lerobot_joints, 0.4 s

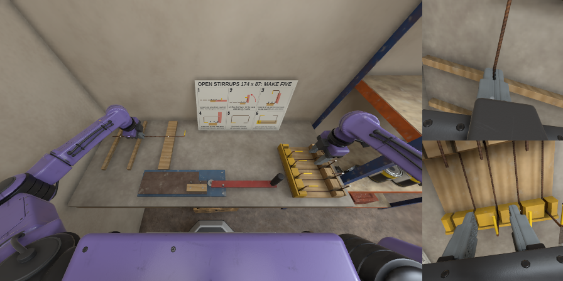R joints 112 93 63 112 -62 -102 -38, 413 -452 147, 1 -1 -100, -100 0 -1, 46. L joints 54 60 119 87 -88 -88 -39, 581 378 71, 24 1 -97, -97 0 -24, 3. Torso joints 827. Base. Head 0 55. Camera 123 0 682, 57 0 -82, 0 -100 0
{"right_j1.pos": 111.9, "right_j2.pos": 92.5, "right_j3.pos": 62.6, "right_j4.pos": 112.2, "right_j5.pos": -61.6, "right_j6.pos": -102.5, "right_j7.pos": -38.0, "right_grip.pos": 49, "left_j1.pos": 54.1, "left_j2.pos": 59.9, "left_j3.pos": 118.8, "left_j4.pos": 87.3, "left_j5.pos": -87.6, "left_j6.pos": -87.7, "left_j7.pos": -39.5, "left_grip.pos": 3, "t1.pos": 826.8, "forward.pos": 0.0, "left.pos": 0.0, "turn_left.pos": 0.0, "pan.pos": -0.1, "tilt.pos": 55.0}

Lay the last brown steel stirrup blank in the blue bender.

{"right_j1.pos": 110.7, "right_j2.pos": 93.1, "right_j3.pos": 62.0, "right_j4.pos": 132.9, "right_j5.pos": -63.5, "right_j6.pos": -103.1, "right_j7.pos": -17.0, "right_grip.pos": 49, "left_j1.pos": 49.5, "left_j2.pos": 66.9, "left_j3.pos": 116.4, "left_j4.pos": 112.4, "left_j5.pos": -88.1, "left_j6.pos": -92.2, "left_j7.pos": -18.7, "left_grip.pos": 0, "t1.pos": 825.9, "forward.pos": -0.1, "left.pos": 0.0, "turn_left.pos": 0.0, "pan.pos": -0.1, "tilt.pos": 54.9}
